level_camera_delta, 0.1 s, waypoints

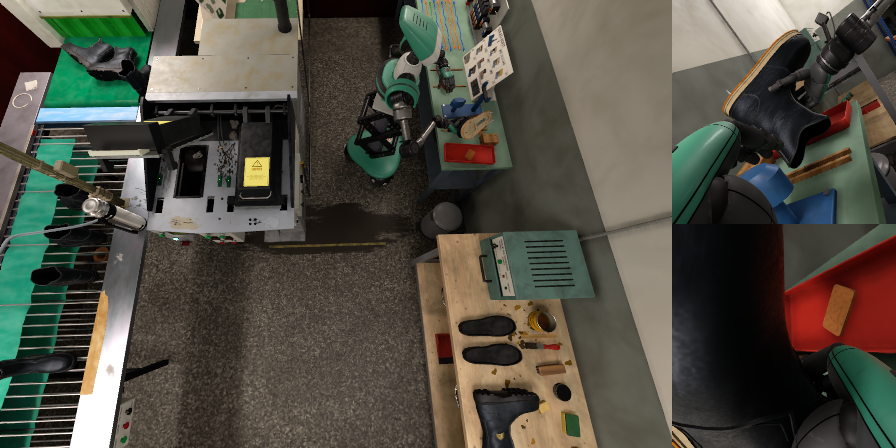R 895 1491 1115, 91 -17 38, 40 62 -67, 82, tips 14 3 125, 20 104 125, 3 96 125, -13 95 122, -28 97 106. L 788 1538 1437, 11 82 -56, -26 57 78, 96, tips 15 12 123, 21 -106 124, 4 -106 125, -12 -107 122, -28 -105 102. Base. Camera 2448, 1 96 27, 100 -1 0

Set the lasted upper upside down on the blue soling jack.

R499498500492500489486t504552490i501470504m501484499r501493500l500501500 L499500500500500500500t500500500i500500500m499500500r499501500l500500499 B500500500
